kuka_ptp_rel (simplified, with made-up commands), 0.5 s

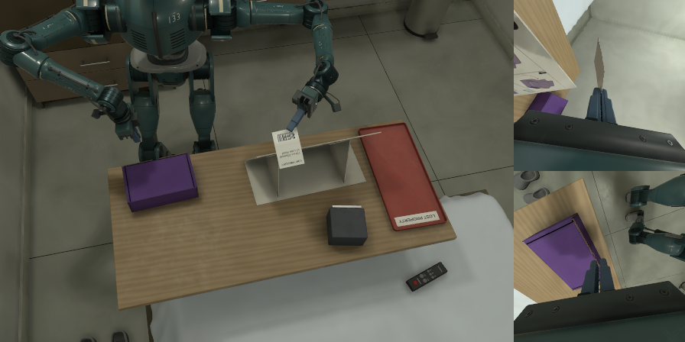R joints 114 34 -118 111 109 -60 -24, 417 -88 981, 0 19 -98, -100 -3 -1, 5. L joints 98 91 -92 97 -36 39 35, 522 409 1154, 76 -58 -28, 25 -14 96, 0. Torso joints 405. Base. Camera 1319 204 2283, -50 7 -86, 7 100 4

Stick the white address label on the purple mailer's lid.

R: PTP_REL {A1 -0.01, A2 -0.06, A3 0.01, A4 -0.04, A5 0.01, A6 -0.01, A7 0.02}
R: GRIP(7.3)
L: PTP_REL {A1 -0.02, A2 -0.01, A3 -0.02, A4 -0.07, A5 0.09, A6 0.03, A7 -0.10}
L: GRIP(0.4)
SET_base({forward 8.2, left -54.5, turn_left 1.45})
